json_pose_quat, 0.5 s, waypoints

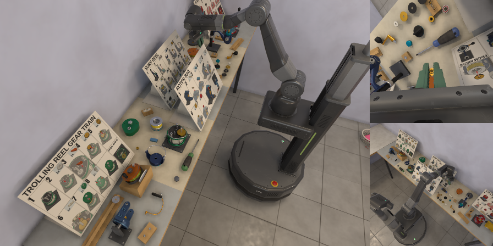R 643 -137 987, -16 -25 -96, 44 85 -29, 8. Base. Camera 224 1125 1822, 24 -59 -77, -92 -39 0
{"arm": {"position": [0.643, -0.137, 0.987], "rotation": [0.048, -0.237, -0.960, 0.141], "gripper": 0.008}, "base": [0.000, 0.000, 0.000]}

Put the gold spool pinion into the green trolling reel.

{"arm": {"rotation": [0.048, -0.237, -0.960, 0.142], "gripper": 0.000}, "base": [0.013, 0.100, 0.002]}
